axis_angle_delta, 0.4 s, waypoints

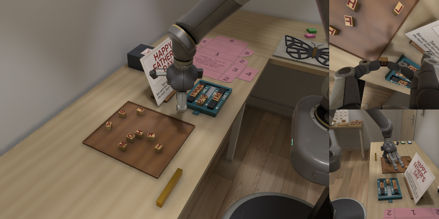R 528 -40 93, 7 -14 -99, 38 -91 16, 16, tips 0 -21 158, 30 110 169, 0 18 160, -30 106 171. Camera 294 713 697, 28 -73 -63, -93 -36 0

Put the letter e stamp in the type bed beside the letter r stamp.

position: -4.6 -8.1 -0.1; rotation: -0.08 -0.04 1.00 28.4; gripper: 0.1; thumb: 0.0 0.3 -0.1; index: 0.0 0.5 -0.3; middle: 0.0 -0.5 -0.2; ring: 0.0 0.0 0.0
